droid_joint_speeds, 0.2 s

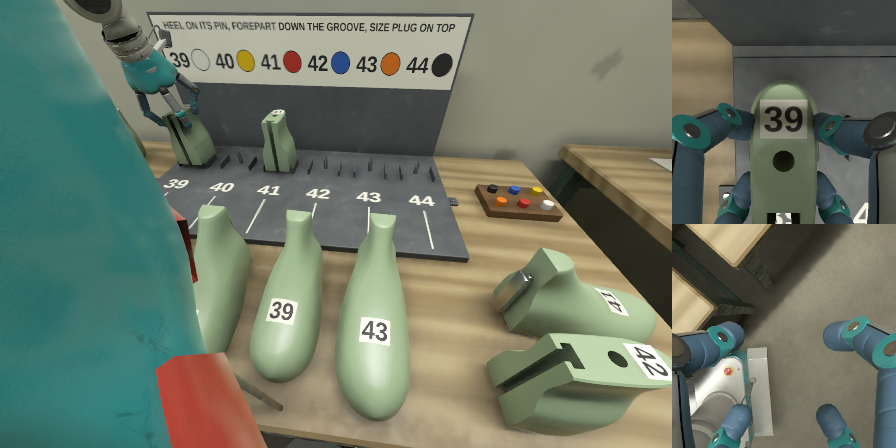R joints 80 89 -85 136 -107 67 29, 383 -324 225, 31 -1 -95, -72 -66 -23, 65, tips 0 -40 123, 39 0 123, 0 39 123, -39 0 123. L joints 41 121 -99 108 -97 18 8, 211 700 123, 25 24 -94, 97 -4 25, 43, tips 0 28 122, 28 0 122, 0 -29 122, -28 0 122. Torso joints 512. Base. Head 51 43. Camera 128 65 311, 46 57 -68, 78 -63 0

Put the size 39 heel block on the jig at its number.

[0.00, 0.00, 0.00, 0.00, 0.00, 0.00, 0.00, 0.48, 0.000, 0.000, 0.000, 0.000, 0.000, 0.000, 0.000, 0.000, 0.000, 0.000, 0.000, 0.000, -0.02, -0.05, -0.02, -0.04, -0.05, -0.04, 0.05, 0.77, 0.000, 0.000, 0.000, 0.000, 0.000, 0.000, 0.000, 0.000, 0.000, 0.000, 0.000, 0.000, 0.000, 0.000, 0.000, 0.00, 0.00, 0.00]
